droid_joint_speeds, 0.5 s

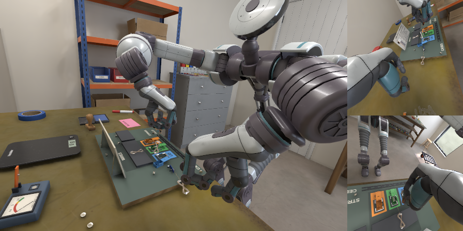R joints 137 30 -108 99 -47 70 97, 630 15 106, 4 -4 -100, -76 64 -5, 0, tips 23 50 133, 28 65 136, 9 56 79. L joints 136 73 -106 107 112 -51 -36, 694 340 106, 0 0 -100, -50 87 0, 3, tips 24 -42 133, 27 -76 136, 9 -54 93. Torso joints 290. Base. Camera 918 526 357, -53 -79 -31, -84 53 9

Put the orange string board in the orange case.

[0.37, 0.35, -0.47, 0.36, -0.48, -1.00, 1.45, 1.00, 0.000, 0.000, 0.000, 0.000, 0.000, 0.000, 0.000, 0.000, 0.000, 0.00, 0.00, 0.00, 0.00, 0.00, 0.00, 0.00, 0.97, 0.000, 0.000, 0.000, 0.000, 0.000, 0.000, 0.000, 0.000, 0.000, -0.001, 0.000, 0.000, 0.000]
